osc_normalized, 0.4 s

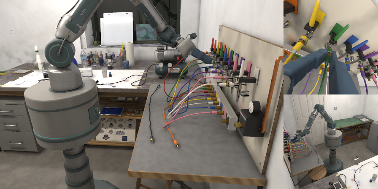R 729 134 1112, 86 -18 -48, -3 -95 31, 11. Base. Camera 543 -915 1363, -14 91 -38, 99 13 -4

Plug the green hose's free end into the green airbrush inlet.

[-0.007, -0.001, 0.004, 0.000, 0.002, -0.007, 0.41, -0.002, 0.001, 0.001]
